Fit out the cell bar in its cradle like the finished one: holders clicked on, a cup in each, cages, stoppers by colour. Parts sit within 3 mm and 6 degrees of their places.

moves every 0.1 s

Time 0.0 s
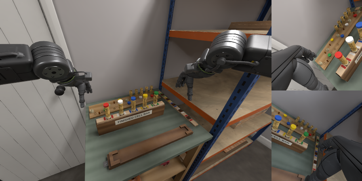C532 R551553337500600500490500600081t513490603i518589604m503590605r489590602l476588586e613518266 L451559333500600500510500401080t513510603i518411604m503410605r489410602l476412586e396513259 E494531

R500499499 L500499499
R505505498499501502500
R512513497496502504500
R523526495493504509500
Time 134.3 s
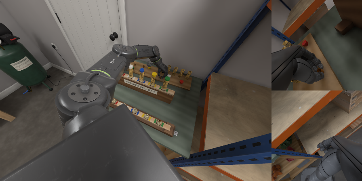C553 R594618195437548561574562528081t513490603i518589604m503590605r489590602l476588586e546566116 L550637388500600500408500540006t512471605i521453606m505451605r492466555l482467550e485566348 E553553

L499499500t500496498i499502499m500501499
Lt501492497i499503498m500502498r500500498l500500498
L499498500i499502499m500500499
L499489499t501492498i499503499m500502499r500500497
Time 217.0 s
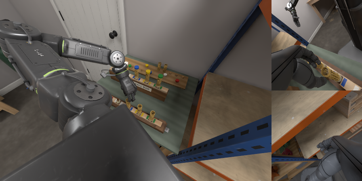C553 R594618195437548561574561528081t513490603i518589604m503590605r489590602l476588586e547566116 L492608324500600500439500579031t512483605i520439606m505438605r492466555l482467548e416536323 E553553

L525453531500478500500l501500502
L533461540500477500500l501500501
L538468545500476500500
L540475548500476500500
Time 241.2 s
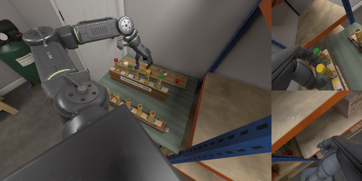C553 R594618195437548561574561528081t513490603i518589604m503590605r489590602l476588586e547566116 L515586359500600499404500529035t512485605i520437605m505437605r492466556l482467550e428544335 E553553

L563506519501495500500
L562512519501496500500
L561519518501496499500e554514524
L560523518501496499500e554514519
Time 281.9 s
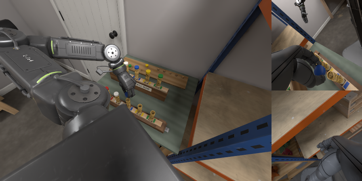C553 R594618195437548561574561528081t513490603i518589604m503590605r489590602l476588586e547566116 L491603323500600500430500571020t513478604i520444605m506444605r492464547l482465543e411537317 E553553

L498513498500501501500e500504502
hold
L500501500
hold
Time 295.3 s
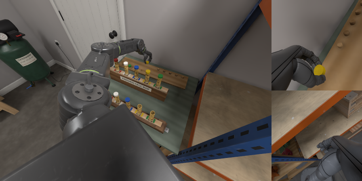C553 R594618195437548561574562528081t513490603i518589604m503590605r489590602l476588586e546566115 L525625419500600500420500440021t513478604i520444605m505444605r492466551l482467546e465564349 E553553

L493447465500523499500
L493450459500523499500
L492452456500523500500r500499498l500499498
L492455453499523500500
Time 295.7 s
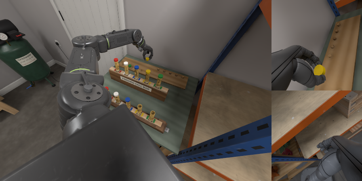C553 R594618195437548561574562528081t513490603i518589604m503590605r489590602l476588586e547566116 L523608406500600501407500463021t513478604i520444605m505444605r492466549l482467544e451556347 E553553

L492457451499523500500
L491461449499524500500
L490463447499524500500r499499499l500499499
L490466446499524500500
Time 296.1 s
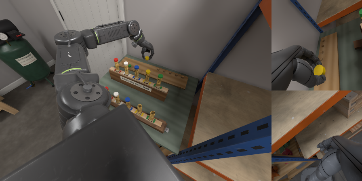C553 R594618195437548561574562528081t513490603i518589604m503590605r489590602l476588586e547566116 L520595389500600501400500490021t513478604i520444605m505444605r492465548l482466543e440550343 E553553

L490468444499523500500
L490472442499523500500
L490476440499523500500
L490483439498523500500
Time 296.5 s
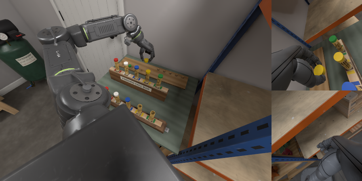C553 R594618195437548561574562528081t513490603i518589604m503590605r489590602l476588586e547566116 L517586370500600501401500517021t513478604i520444605m505444605r491465547l482465543e432545338 E553553

L490489438498523500500
L490496437498524500500
L489501436499524500500e484496488
L489506436499524500500
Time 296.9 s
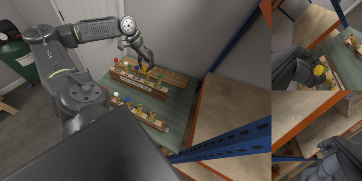C553 R594618195437548561574562528081t513490603i518589604m503590605r489590602l476588586e547566116 L513585349500600501410500543021t513478604i520444605m505444605r491465547l482465543e426542334 E553553

L489510437499523500500
L490514438499523500500
L490518439499523500500
L490524442499523500500
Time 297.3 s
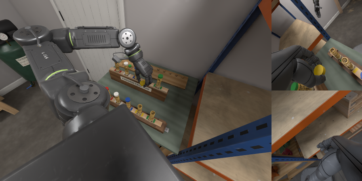C553 R594619195437548561574561528081t513490603i518589604m503590605r489590602l476588586e547566116 L510590328500600501424499565021t513478604i520444605m505444605r491465547l482465543e422542331 E553553

L491530447499523500500
L493534458499521500500
L495535471499517500500
L497530484499511500500
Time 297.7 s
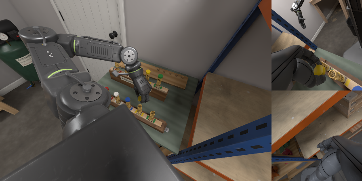C553 R594619195437548561574561528081t513490603i518589604m503590605r489590602l476588586e547566116 L508601315500600501441500581021t513478604i520444605m505444605r491465547l482465543e424542332 E553553

L498523493
L499513498
hold
hold
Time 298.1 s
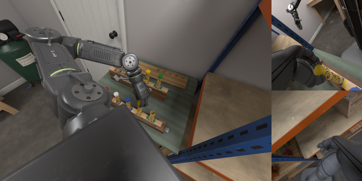C553 R594619195437548561574561528081t513490603i518589604m503590605r489590602l476588586e547566116 L507606314500600500444500583021t513478604i520444605m505444605r491465547l482465543e426543333 E553553

L500500500
hold
L500501500
L500505500500500501500
L500510500
L500513500
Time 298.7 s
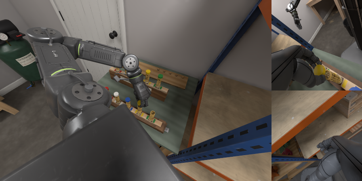C553 R594619195437548561574561528081t513490603i518589604m503590605r489590602l476588586e547566116 L508608314500600500444500583021t513478604i520444605m505444605r491465547l482465543e426544334 E553553

L499513500
L499510500
L499507500
L500505500
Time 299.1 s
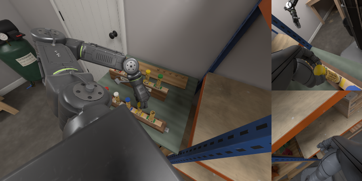C553 R594619195437548561574561528081t513490603i518589604m503590605r489590602l476588586e547566116 L508612314500600500444500583021t513478604i520444605m505444605r491465547l482465543e427545335 E553553

L500504500
hold
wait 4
L499500499
hold
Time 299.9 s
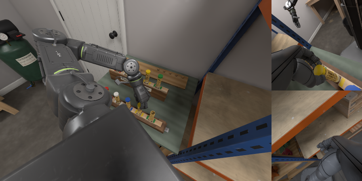C553 R594619195437548561574562528081t513490603i518589604m503590605r489590602l476588586e547566116 L508613314500600500444500583021t513478604i520444605m505444605r491465547l482465543e428545335 E553553

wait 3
L499501500t500493499i499504499m500503499r500499500
Lt500498500i500501500m500501500r500499500
Lt500501500i500499500m500499500r500501500
Lt500501500i500498500r500501500
Lt500502500i500498500m500498500
L500500500t500502500i500497500m500497500
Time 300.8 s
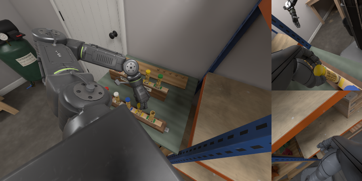C553 R594619195437548561574561528081t513490603i518589604m503590605r489590602l476588586e547566116 L507613314500600500444500583024t513479605i520442605m505443605r491465547l482465542e427545335 E553553

Lt500504500i500496500m500496500
Lt500503500r500500502l500501501
Lr500501503l500501504
hold
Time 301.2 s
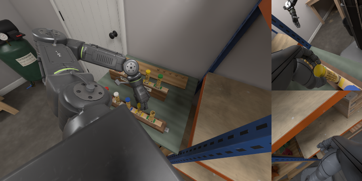C553 R594619195437548561574561528081t513490603i518589604m503590605r489590602l476588586e547566116 L507613314500600500444500583031t513483605i520438605m505439605r492465549l482466544e427545335 E553553

Lr500501505l501501506
L499496499
L500493499t500499500i500502500m500501500
L500487498r500500502
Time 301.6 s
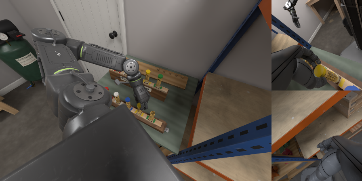C553 R594619195437548561574562528081t513490603i518589604m503590605r489590602l476588586e547566116 L507612314500600500444500583031t513483605i520438605m505439605r492466554l482467549e427545335 E553553

L501485498r500500502l500500501
L501487498
hold
hold
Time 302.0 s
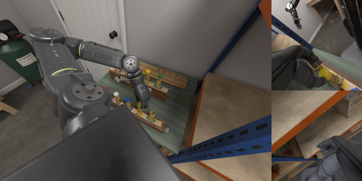C553 R594619195437548561574561528081t513490603i518589604m503590605r489590602l476588586e547566116 L508608313500600500444500583029t513482605i520440605m505440605r492466555l482467550e427544334 E553553

Lt500497500i500503500m500503500
Lt500495500i500506500m500505500
Lt500495500m500505500
Lt500495500i500506500m500505500
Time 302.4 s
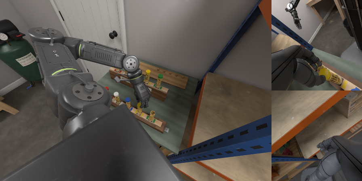C553 R594619195437548561574561528081t513490603i518589604m503590605r489590602l476588586e547566116 L508608313500600500444500583020t513477605i520445606m505444605r492466555l482467550e427544334 E553553

Lt500495500i500506500m500505500
Lt500496500i500506500m500505500
Lt500495500i500506500m500505500
Lt500495500i500506500m500505500
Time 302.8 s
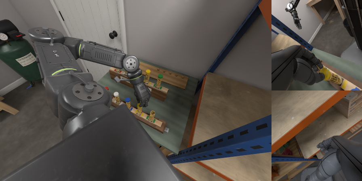C553 R594619195437548561574561528081t513490603i518589604m503590605r489590602l476588586e547566116 L508608313500600500444500583008t513472605i520452606m505450605r492466555l482467550e427544334 E553553

Lt500495500i500506500m500505500
Lt500495500i500505500m500505500
Lt500495500m500505500
L499503500t500495500m500505500
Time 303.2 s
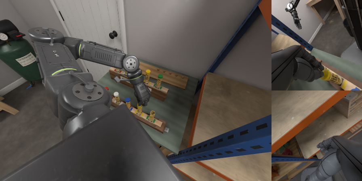C553 R594619195437548561574561528081t513490603i518589604m503590605r489590602l476588586e547566116 L508608313500600500444500583000t513467605i520457606m505456606r492466555l482467550e427544334 E553553

L499507500t500496499i499503499m500502499
L499510500t500491497i498505498m500504498r500500498l500500498
L499510500t500493497i499504498
L499512500t500495498i499502499m500502499r500500497
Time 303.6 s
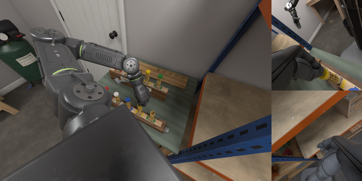C553 R594619195437548561574561528081t513490603i518589604m503590605r489590602l476588586e547566116 L508610313500600500444500583000t512466605i519460605m505459604r492466554l482467549e427544335 E553553

L499515501t501491497i499503499m500503499l501500498
L500514501503500502500t502489496m500503499r500500498
L500512501505500504500r500500498l501499498
L501512501502500505500r500500498l501500498
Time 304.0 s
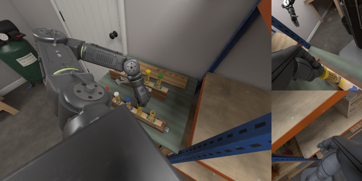C553 R594619195437548561574561528081t513490603i518589604m503590605r489590602l476588586e547566117 L508611314497600504444495582000t512464604i519460605m506459604r492466551l483467547e428545336 E553553

L501511503497500504500r500500498
L500511504495500499500r500500498l500500498
L499511504496500495500m499503499r500500498
Lr500499498l500500498
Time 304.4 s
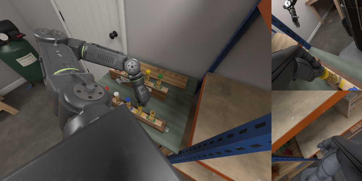C553 R594619195437548561574561528081t513490603i518589604m503590605r489590602l476588586e547566117 L508611314498600501444499583000t512464604i520459605m505459604r492467549l482467545e428545337 E553553

hold
hold
hold
L500504501
L500497500r500499499l500499500
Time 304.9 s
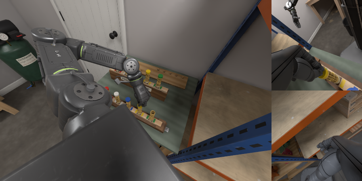C553 R594619195437548561574561528081t513490603i518589604m503590605r489590602l476588586e547566117 L508611314499600500444499583000t512464604i520459605m505459605r492466548l482467544e428545336 E553553

L501492500
L500487500t501491497
L499480502500498499500t501498499i500498500m500497500r500500501l500500501
L498475507500495499500t500511501i501486502m501486501r500501503l500501503
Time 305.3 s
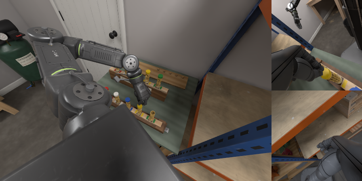C553 R594618195437548561574562528081t513490603i518589604m503590605r489590602l476588586e547566116 L508606314500600500443500582000t512465604i520458605m505457605r492465548l482466544e426544334 E553553

L496471522500489500500t500520501i501479501m500479501r500501507l500501506e485493487
L494468538500484500500t500519501m500481501e483494484
L491469552500480500500t500513500i500484499
L489472559500478500500i500493498
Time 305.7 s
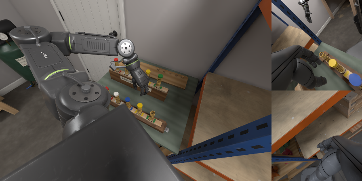C553 R594618195437548561574561528081t513490603i518589604m503590605r489590602l476588586e547566116 L506596327500600500428500570033t512484605i520437606m505437606r492466554l482467549e421541329 E553553

L489476563500477500500r500500501l500500501
L489479564500477500500
L489481565500477500500
L489484566501477501500
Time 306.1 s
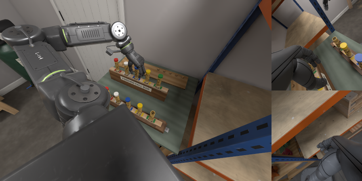C553 R594618195437548561574561528081t513490603i518589604m503590605r489590602l476588586e547566116 L502588349500600499412501548035t512485605i520436605m505437606r492466555l482467550e419540327 E553553

L489488567501477501500
L489493567501477501500
L489498567501477500500
L489503567501477500500
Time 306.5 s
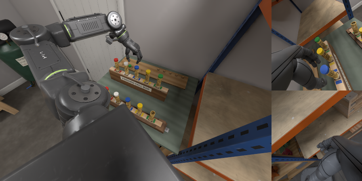C553 R594618195437548561574561528081t513490603i518589604m503590605r489590602l476588586e547566116 L498586371500600499403500523035t512485605i520436605m505437606r492466555l482467550e422540330 E553553

L489510567501477500500
L489515566501477501500
L490521564501477501500
L490526562501477501500
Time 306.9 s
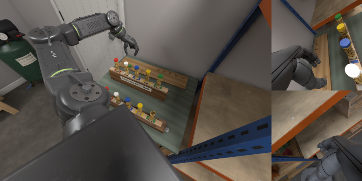C553 R594618195437548561574561528081t513490603i518589604m503590605r489590602l476588586e547566116 L494591394500600498400500496035t512485605i520436605m505437606r492466555l482467550e428544335 E553553

L491533559502477501500
L491539555502477501500
L492546550502477501500
L492552544501477501500
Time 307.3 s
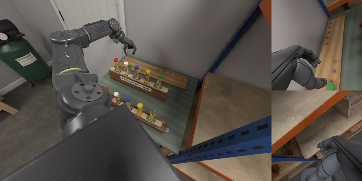C553 R594618195437548561574561528081t513490603i518589604m503590605r489590602l476588586e547566116 L491604413500600499405500470035t512485605i520436605m505437606r492466555l482467550e437549341 E553553

L494555535501477501500
L495556526502479501500
L497549515502482501500
L498539507502487501500
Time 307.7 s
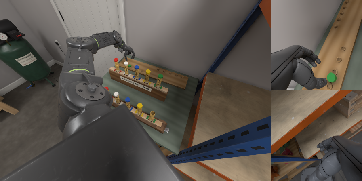C553 R594618195437548561574562528081t513490603i518589604m503590605r489590602l476588586e547566115 L489621421500600499415499448035t512485605i520436605m505437606r492466555l482467550e445556345 E553553

L499523502501492500500
hold
L499503499
hold
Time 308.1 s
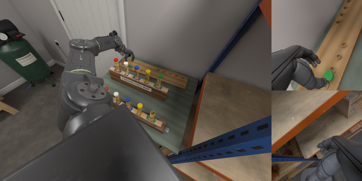C553 R594618195437548561574562528081t513490603i518589604m503590605r489590602l476588586e547566116 L489626422500600500417500444035t512485605i520436605m505437606r492466555l482467550e446558345 E553553

L500500499
L500501499
L500511499e506502502
L500521499
L500526499
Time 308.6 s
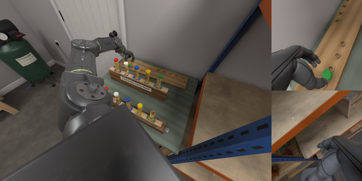C553 R594618195437548561574562528081t513490603i518589604m503590605r489590602l476588586e547566116 L489629422500600500417500444035t512485605i520436605m505437606r492466555l482467550e448559345 E553553

L500526499
L500519499
L499512500
L499506499
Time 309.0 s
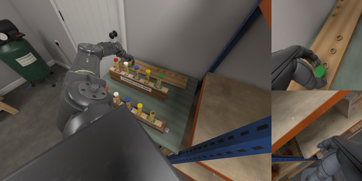C553 R594618195437548561574562528081t513490603i518589604m503590605r489590602l476588586e547566116 L490637422500600500417500444035t512485605i520436605m505437606r492466555l482467550e452564345 E553553

hold
L500500499
Lt500496500i500503500m500504499
Lt500494500i500505500m500506499
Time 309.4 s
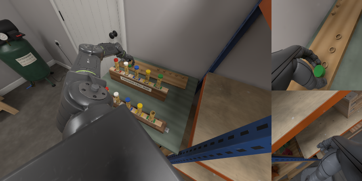C553 R594618195437548561574562528081t513490603i518589604m503590605r489590602l476588586e547566116 L489637422500600500417500444035t512484605i520437605m505437606r492466555l482467550e452564346 E553553

hold
Lt500495500i500505500m500505500
Lt500495500i500505500m500504500
Lt500495500i500505500m500504500
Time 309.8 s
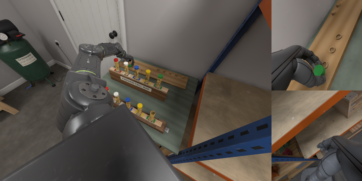C553 R594618195437548561574562528081t513490603i518589604m503590605r489590602l476588586e547566116 L490637422500600500417500444023t513479605i520443605m505443605r492466555l482467550e452564346 E553553

Lt500500499i500505500m500499500
Lt500495498i499501499m500502499
Lt501490497i499503499m500504498r500500498l501500498
Li499502499
